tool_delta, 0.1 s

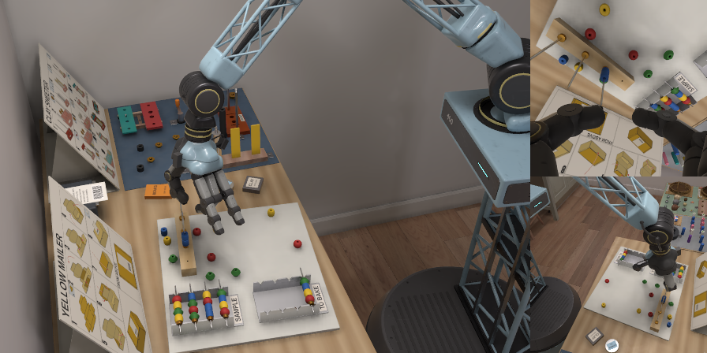R -169 1053 1175, -12 97 -21, 75 -5 -66, 30, tips 0 -28 158, 30 122 159, 0 26 160, -30 117 163. Camera 1228, 0 63 77, 100 0 0

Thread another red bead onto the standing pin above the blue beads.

R521527527498486511501t500500500i500504496m500500500r500506495
